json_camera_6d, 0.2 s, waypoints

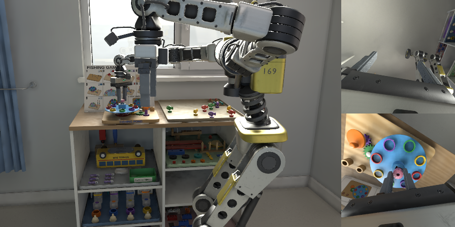R -264 -78 1640, 0 97 24, -68 18 -72, 27. L -52 -42 723, -1 97 24, 6 -24 97, 110. Base. Camera 1197, 1 -97 -24
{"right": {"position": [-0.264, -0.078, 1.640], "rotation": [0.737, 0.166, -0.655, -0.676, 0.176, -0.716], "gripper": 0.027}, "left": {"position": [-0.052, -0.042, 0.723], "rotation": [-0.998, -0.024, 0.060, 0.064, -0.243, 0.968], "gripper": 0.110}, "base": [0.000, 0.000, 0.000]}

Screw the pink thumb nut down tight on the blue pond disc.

{"right": {"position": [-0.264, -0.072, 1.642], "rotation": [0.737, 0.167, -0.655, -0.676, 0.176, -0.716], "gripper": 0.021}, "left": {"position": [-0.051, -0.042, 0.722], "rotation": [-0.998, -0.024, 0.060, 0.064, -0.243, 0.968], "gripper": 0.110}, "base": [0.000, 0.000, 0.000]}
